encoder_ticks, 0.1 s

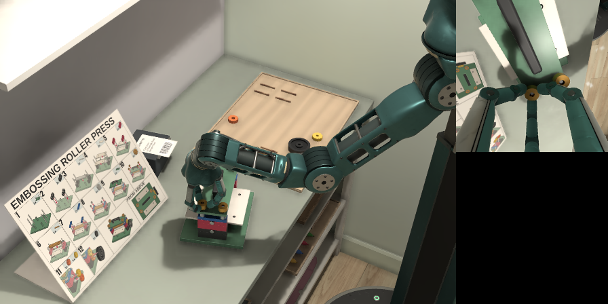R joints 18 39 76 -37 -97 -120, 554 -223 134, 0 1 -100, -3 100 1, 20, tips 0 -19 151, 16 9 151, -15 9 150. Torso joints 695. Base. Camera 964 875 1303, -30 -70 -65, -92 39 1
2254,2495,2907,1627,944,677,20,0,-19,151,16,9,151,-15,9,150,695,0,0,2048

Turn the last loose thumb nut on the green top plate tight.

2248,2575,2744,1568,807,963,6,0,-10,147,5,2,144,-4,3,144,695,0,0,2048
